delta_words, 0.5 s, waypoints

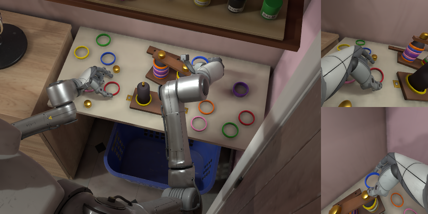R 164 1097 726, -24 72 65, 94 2 33, 37, tips 12 12 134, 16 83 136, 7 47 76, -11 44 67. L -164 1257 729, 69 72 3, 7 -3 -100, 45, tips 12 -8 134, 16 -93 135, 7 -47 80, -11 -44 71. Base. Camera 1287, 2 89 45, 100 -2 0

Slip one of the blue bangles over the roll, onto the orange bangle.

R left 96 down 20 near 78 cw 5 close 3t500502500i500497500m500500500r500500500 L right 1t500501500i500501500m500500500r500500500 B500500500
